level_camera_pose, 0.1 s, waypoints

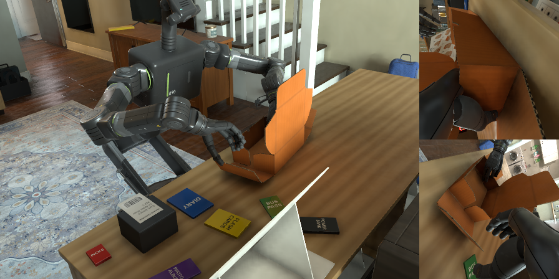R 18 584 975, 42 89 -18, 57 -11 81, 61, tips 15 9 124, 21 85 126, 4 85 126, -12 86 122, -28 87 109. L 254 701 1293, 56 71 -43, 60 1 80, 0, tips 14 -36 124, 24 -48 125, 7 -49 125, -10 -43 56, -22 -42 51. Base. Camera 728, -3 48 88, 100 6 0
R504646494542589482557489581061t500500500i500500500m500500500r500500500l500500500 L564675573556571457560501580000t500500500i500500500m500500500r500500500l500500500 B500500500

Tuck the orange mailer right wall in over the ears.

R502648491541589482558490581062m500501499 L564678573556571457560500580000t504473488i495513494m498510493r500501501l501501500 B500501500
